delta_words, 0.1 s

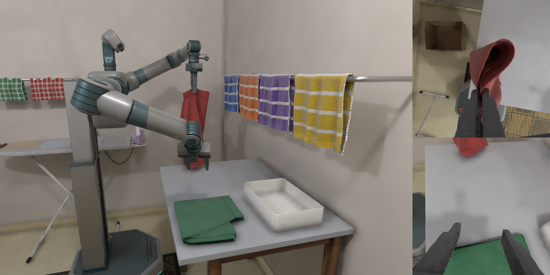R -37 392 1047, 7 74 67, 99 0 -10, 69. L -77 96 1575, -2 100 4, 54 4 -84, 5. Base. Camera 1392, 0 24 97, 100 0 0

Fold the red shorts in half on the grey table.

R right 0 L left 7 up 23 away 26 tipnear 1 ccw 4 tipright 1 close 5 B500500500
